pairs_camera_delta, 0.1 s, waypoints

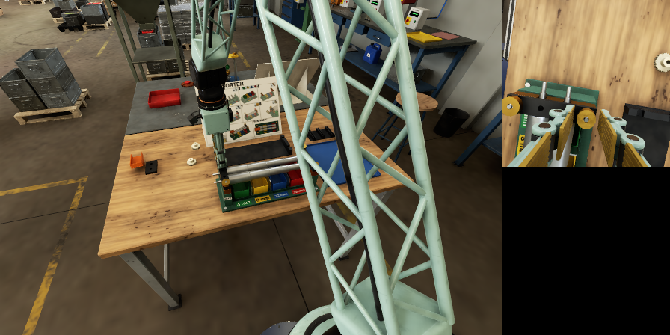R -122 -35 869, 1 70 71, -29 -68 67, 40. Base. Head -15 45. Camera 738, 0 -71 -71

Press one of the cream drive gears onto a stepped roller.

position x=-1 y=-9 z=-9 rotation rx=+0.0 ry=-0.3 rz=-0.2 | base forward=+0 left=+1 turn_left=+0.0 | head pan=-0.9 tilt=-0.3
